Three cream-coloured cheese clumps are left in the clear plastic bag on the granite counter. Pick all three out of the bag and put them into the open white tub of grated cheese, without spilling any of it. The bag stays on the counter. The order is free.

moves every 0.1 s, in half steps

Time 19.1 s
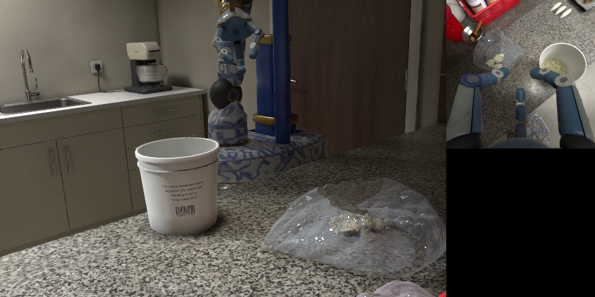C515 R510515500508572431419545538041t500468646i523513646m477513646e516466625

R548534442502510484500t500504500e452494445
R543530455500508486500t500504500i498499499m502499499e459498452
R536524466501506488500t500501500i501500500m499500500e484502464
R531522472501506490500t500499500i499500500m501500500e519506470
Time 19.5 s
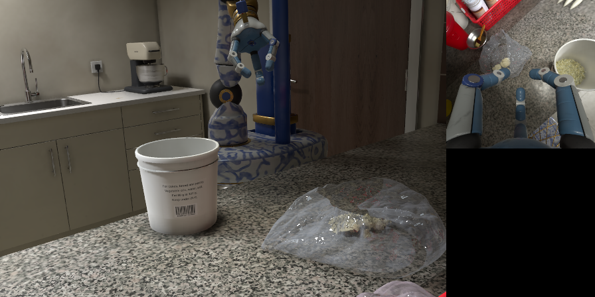C515 R518522491510573432426551544038t500470646i523513646m477513646e509466616

R529526473501506490500t500503499i496498499m504498499
R531532472501506490500t500502500i501501500m499501500
R540542465503508488500i498499500m502499500
R555556454506512483500t500504499i495497498m505497498
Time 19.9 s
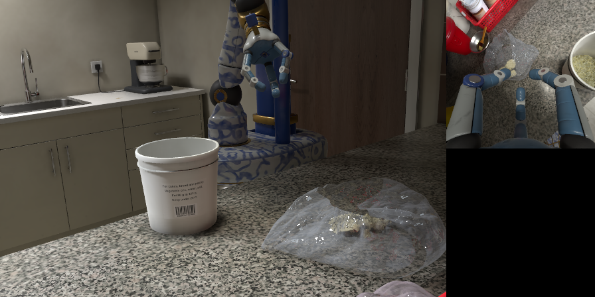C515 R526530484512573433433556549035t500472646i521512646m479512646e519469608

R565568447508514479500t500500501i501500500m499500500e551532434
R566572444506514477500t500500501i503502501m497502501e535532434
R565570447506514477500t500499501e545540437
R567568446506514479500e560552439
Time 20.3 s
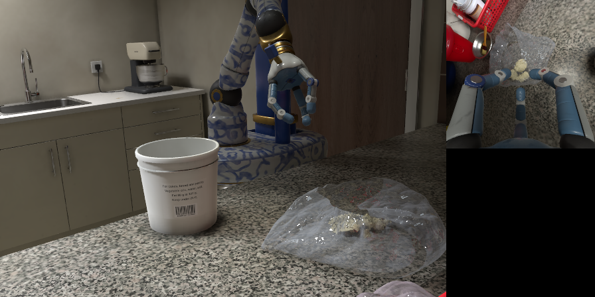C515 R538543474516574435446562557037t500473647i522513646m478513646e531476594

R569568446506514479500e562560441
R567568446506514479500e558566443
R563568447506514479500e552570444
R561570449506512481500e546576447
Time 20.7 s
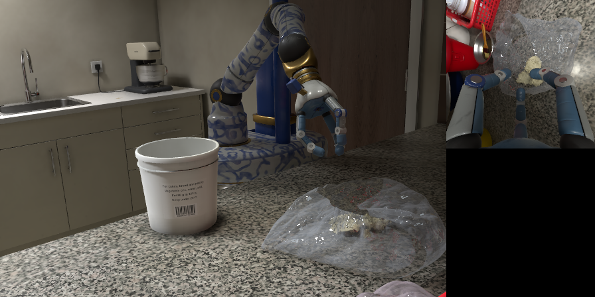C515 R553560462520576438463565567038t500473647i523514646m477514646e543490582

R549568452507510487500
R540568457507508491500
R526562463508504497500
R517554470506502499500e516562464
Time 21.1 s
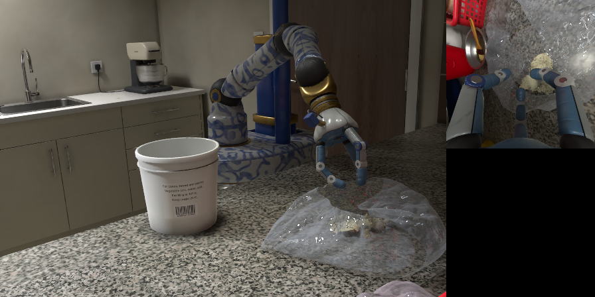C515 R560574453520579442470562573038t500473647i523514646m477514646e549506571

R510538479504500502500e513550474
R507524487502500502500
R501510494
R500502498500500500500
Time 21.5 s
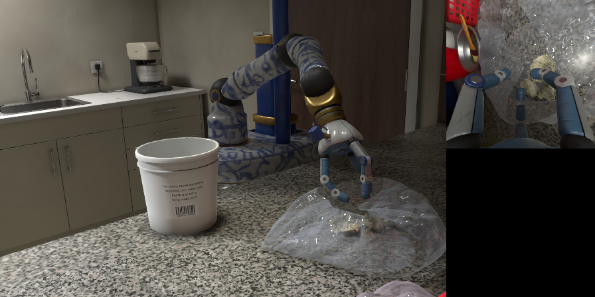C515 R561579451519580443469560574038t500473647i523514646m477514646e550513567

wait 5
R500498500
hold
hold
hold
R496504500504500502500t500495500i504502500m495502500
R492512499510500503500t500490500i509505500m491505500
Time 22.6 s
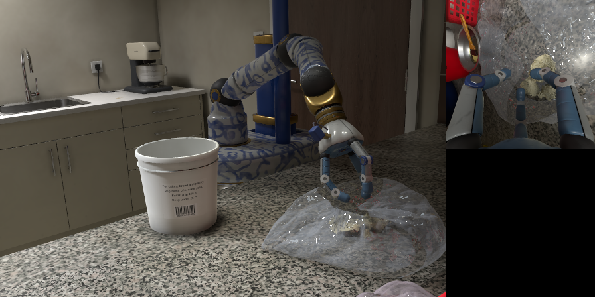C515 R561579451519580444469559574039t500472647i524514647m476514647e550514567

R488524497519500506500t500486500i513507500m487507500
R484530498525500509500
R484532498525500509500
R486528498523500508500
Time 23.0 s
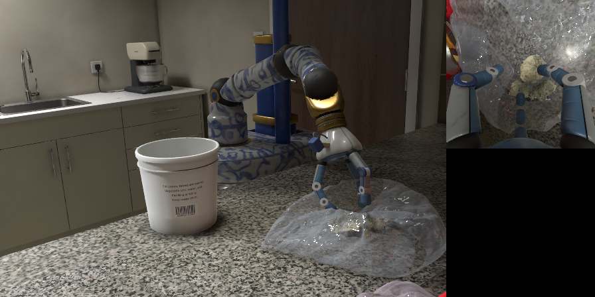C515 R558585451514589457466545583066t500459647i536520647m464521647e546522559

R490524497519500506500
R492522497517500506500
R494524499513498505500
R496526498508498501500
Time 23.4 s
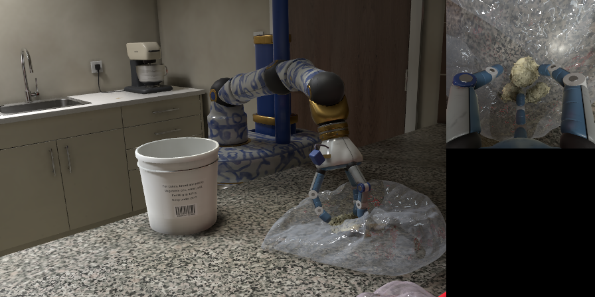C515 R556590451509594468464533587068t500458647i536521647m463521647e538531551

R498526500
R498524500
R500520502500500500500
R500514500
